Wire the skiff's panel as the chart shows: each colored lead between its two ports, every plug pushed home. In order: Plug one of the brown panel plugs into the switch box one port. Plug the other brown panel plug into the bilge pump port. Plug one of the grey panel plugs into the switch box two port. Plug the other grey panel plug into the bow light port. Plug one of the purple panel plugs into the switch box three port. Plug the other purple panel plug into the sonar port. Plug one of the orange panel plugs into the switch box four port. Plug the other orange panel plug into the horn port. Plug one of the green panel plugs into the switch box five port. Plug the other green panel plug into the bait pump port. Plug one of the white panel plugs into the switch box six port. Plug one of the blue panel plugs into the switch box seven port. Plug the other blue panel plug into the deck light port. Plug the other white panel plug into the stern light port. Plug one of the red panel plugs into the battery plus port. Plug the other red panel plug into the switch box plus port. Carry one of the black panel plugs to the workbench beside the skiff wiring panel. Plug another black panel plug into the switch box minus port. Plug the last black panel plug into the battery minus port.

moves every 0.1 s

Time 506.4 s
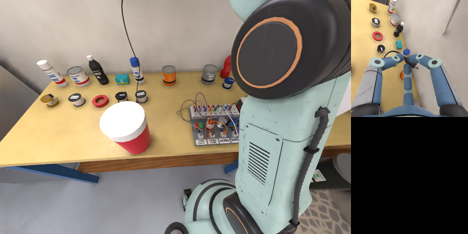C555 R464515392436557551555487583014t500478647i512501644m488501644e534516287 E495555

hold
hold
hold
hold
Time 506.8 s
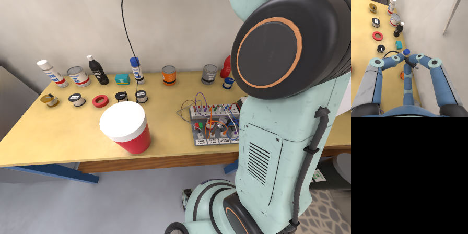C555 R464515392436557551555487583014t500478647i512501644m488501644e534516287 E495555

hold
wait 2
R503502500500501500500
R508504501499502499500
R516508501497503499500
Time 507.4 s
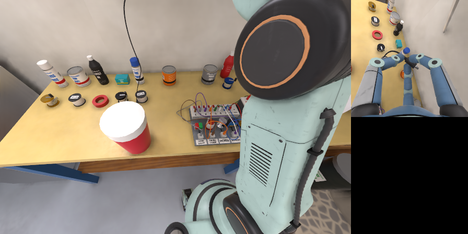C555 R467517392438559552557488582014t500478647i512501644m488501644e535516286 E495555

R523513501496504498500
R530518502495505498500
R535521503494506497500
R539524503493507497500
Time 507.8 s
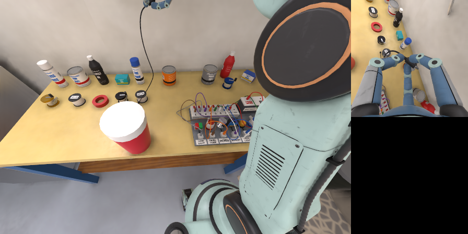C555 R480525393444564552562492578014t500478647i512501644m488501644e539513283 E495555

R539526503492507497500
R538528504492507498500
R536530506491507498500
R535531507491507498500
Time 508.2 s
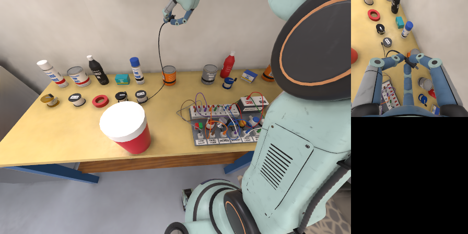C555 R497538395451572549570500571014t500478647i512501644m488501644e544512281 E495555

R533533508490507498500
R532534508490507498500
R531535509489506499500
R530536509489506500500
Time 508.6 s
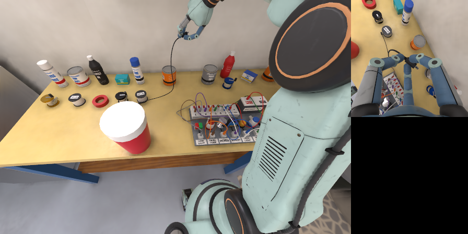C555 R511553399456580541577510563014t500478647i512501644m488501644e546514286 E495555

R529537510489506500500
R528537510489506500500
R528537510490505500500
R528538509490505501500
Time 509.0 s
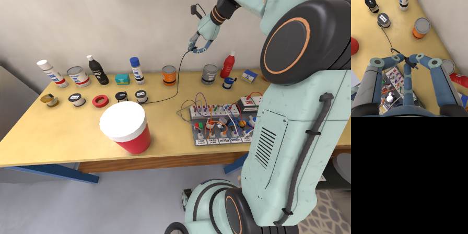C555 R524569403458585532581520555014t500478647i512501644m488501644e550519295 E495555

R528537509489506501500
R528537509489506501500
R528538508490505501500
R529538507490506502500
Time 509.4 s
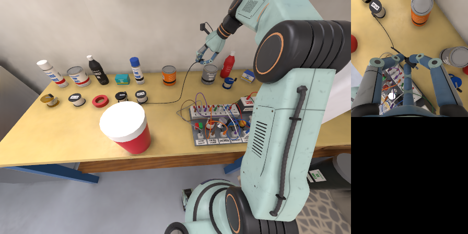C555 R536586406458588521585530544014t500478647i512501644m488501644e554527305 E495555

R530537506491506502500
R530538505491505502500
R530537505491505502500
R531537504491506502500
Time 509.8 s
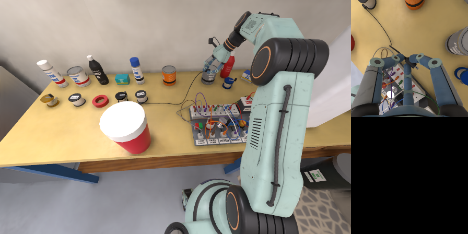C555 R549602408457589512587538532014t500478647i512501644m488501644e561537314 E495555

R531537503491506502500
R531536502492505502500
R531536501493505502500
R530537500493506502500
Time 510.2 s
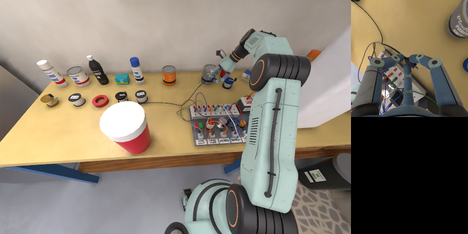C555 R563618408454589505588544519014t500478647i512501644m488501644e569549321 E495555

R530537500494506502500
R530537501495505502500
R528538500495504502500
R526537499496504501500
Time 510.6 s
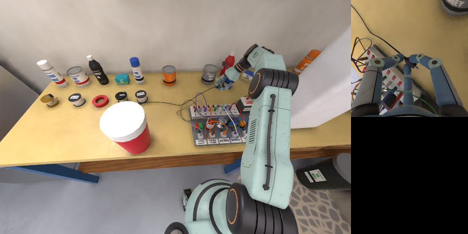C555 R575635408451587501587548509014t500478647i512501644m488501644e577563326 E495555

R525535499497504501500
R520531500497504501500
R516528500
R512523500499502500500
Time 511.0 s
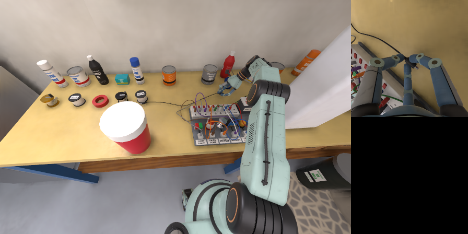C555 R584648408450587500587550503014t500478647i512501644m488501644e583576328 E495555

R508517499
R504513499
R502508500
R500505500
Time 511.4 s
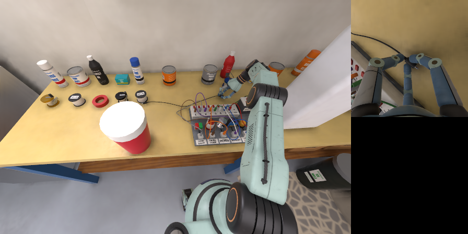C555 R585653408450587500587550502014t500478647i512501644m488501644e584580329 E495555

R500503500
hold
hold
R500500500499500500500
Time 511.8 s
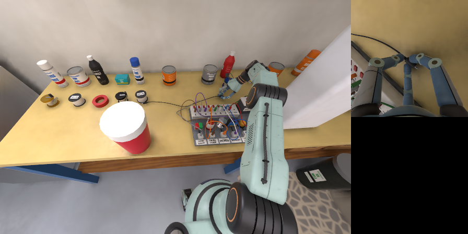C555 R585654408450587500587549502014t500478647i512501644m488501644e584581329 E495555

hold
hold
hold
R503499500500501500500
R508499500500502500500
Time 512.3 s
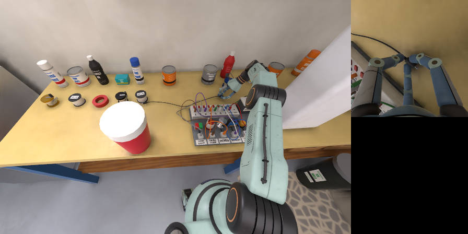C555 R586653408450587500587550501014t500478647i512501644m488501644e585582329 E495555

R513499499500503500500
R517499498500504501500
R518499498500504501500
R517501498500504500500
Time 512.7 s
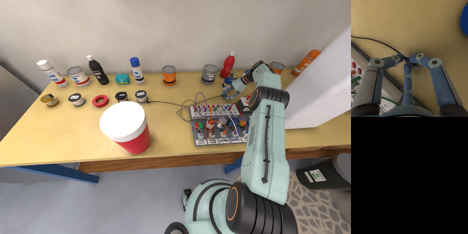C555 R592653407450586503586550497014t500478647i512501644m488501644e588584328 E495555

R516502498500504500500
R515502498500504500500
R512502499500503500500
R507501499
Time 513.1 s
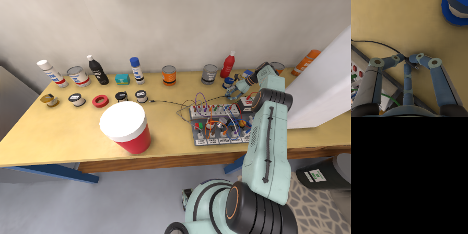C555 R599654406450586505586550492014t500478647i512501644m488501644e592585326 E495555

R503501500500501500500
hold
hold
hold
Ri493500497m508499497
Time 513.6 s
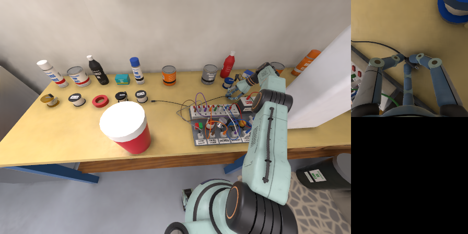C555 R600654406450586506586550491014t500478647i512501644m488501644e592586326 E495555

Ri499500500m501500500
Rt500498500i502501500m498501500
Ri502501500m498501500
Rt500501500
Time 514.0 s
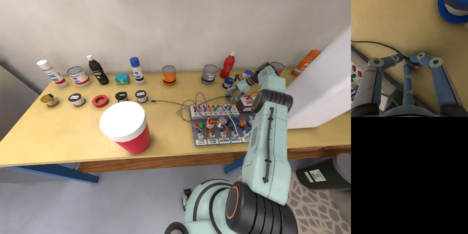C555 R600654406450586506586550491018t500476647i514502644m486502645e592586326 E495555

R500498500t500501500
R500495500i504505501m496505501
R500491499i504507501m496507501
R498486499i504507502
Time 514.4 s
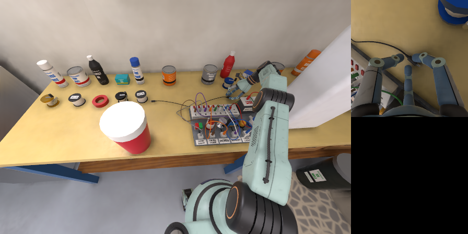C555 R599651406450586506586550491023t500478647i517507645m483507645e592584326 E495555

R493482499500499500500m497505501
R481482499500498501500i501503501
R468484498500497503500m499502501
R454487498499496504500
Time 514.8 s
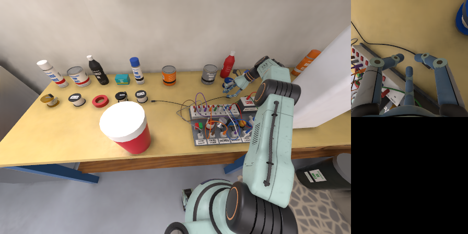C555 R589644406448585504585553494027t500478647i518511646m481511646e588574326 E495555

R443491497499496505500
R437495497499496506500
R436497497499495506500
R435498497499495506500
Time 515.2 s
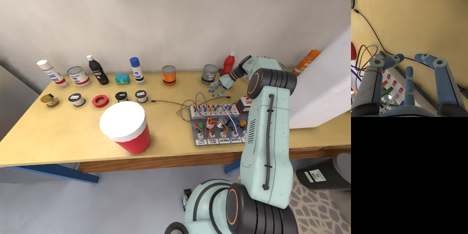C555 R561642404441580499580559499028t500478647i518511646m481511647e576563326 E495555

R435498497500496506500
R435499497500496506500
R435499497500495506500
R436500497499495506500
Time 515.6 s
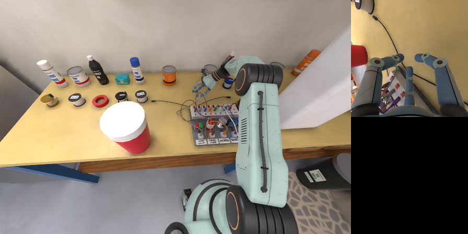C555 R532641403434575495575566504028t500478647i518511646m481511647e564559327 E495555

R435500497499496506500
R435501497500496507500
R435501497500496507500
R436502497500496506500
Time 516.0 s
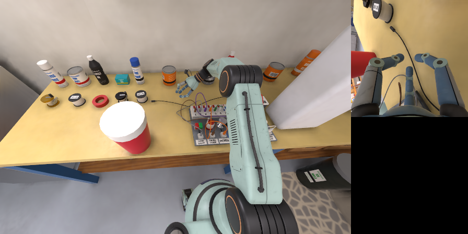C555 R503641402428569489568573508028t500478647i518511646m481511647e551561329 E495555

R437504497500496506500
R442505498500496506500
R451506498500497506500
R466505499
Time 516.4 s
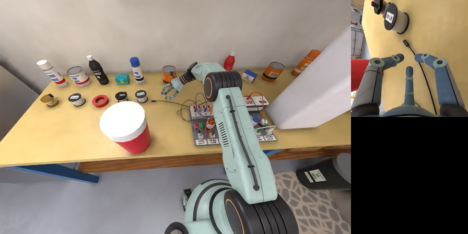C555 R480643400424563485562578512028t500478647i518511646m481511647e540568331 E495555

R479504499501499503500
R490502499
hold
hold
hold
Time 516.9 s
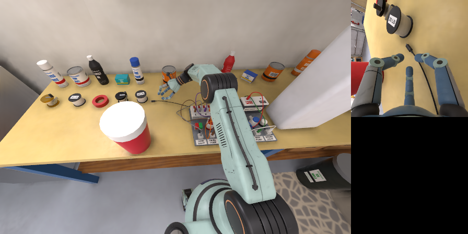C555 R476644400423562485560579513028t500478647i518511646m481511647e537570331 E495555

hold
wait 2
R496502499500501500500
R491504498499502500500
R485507497499504500500
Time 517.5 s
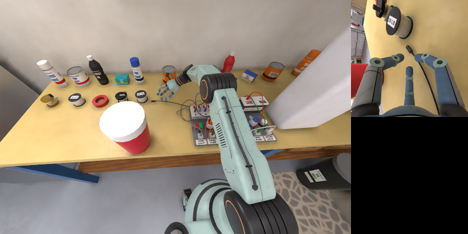C555 R473645400422561486560579511028t500478647i518511646m481511647e536570331 E495555

R480509495500505500500
R479511495500504500500
R482513496500504500500
R488515498
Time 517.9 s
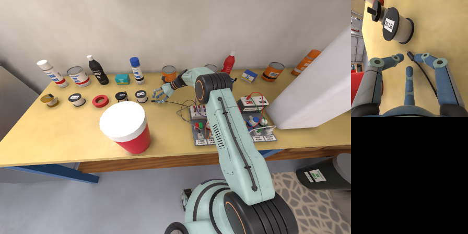C555 R465650398422561491561579507028t500478647i518511646m481511647e532569330 E495555

R494514499
R498512499
R499509500
R500508500
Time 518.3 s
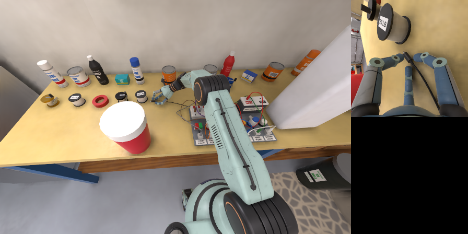C555 R464654398421561492561579507025t500478647i518507645m481507646e530572331 E495555

R499507500i501503501m500504501
Ri501506502
R498506500i502507502m499506502
Rm499507502
Ri503509503m499508502
Rt500505500i490499501m510499501
Ri485495494m515496495
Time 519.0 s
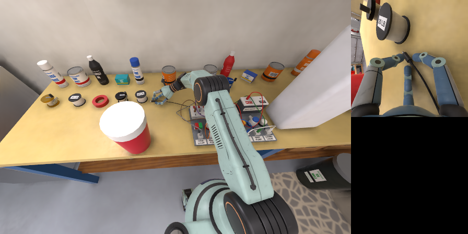C555 R464655398421561492561579507019t500480647i515505646m483504646e530572331 E495555

hold
Ri494499497m506500497
Ri496503500m503505501
Ri495502500m505504501
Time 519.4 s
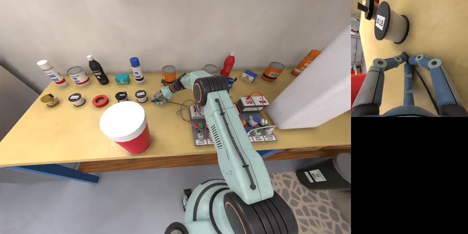C555 R464655398421561492561579507008t500483647i509502643m490502644e530573331 E495555

R500501500
hold
Ri493500498
Ri491499497
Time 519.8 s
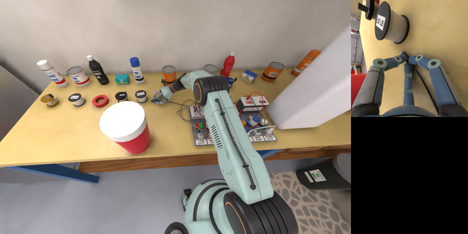C555 R464655398421561491561579507008t500483647i508502644m490502645e530573331 E495555

Ri490498496
Ri489498496
hold
Rt500502500i489497493m512497494
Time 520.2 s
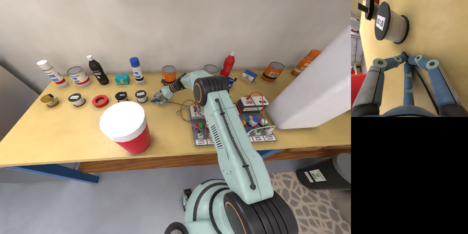C555 R464655398421561491561579507007t500483647i507501644m490501645e530573331 E495555

Ri486495490m517495489
hold
Rt500502500i487497492m516497491
Rt500504499
Rt500505498
Rt500507497
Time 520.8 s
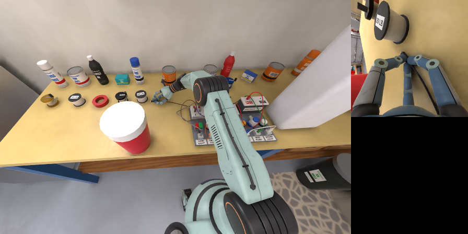C555 R464656398421561491561579507005t500484647i507500643m490500644e530573331 E495555

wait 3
R500499500
R500497500
R500493500
R501487500
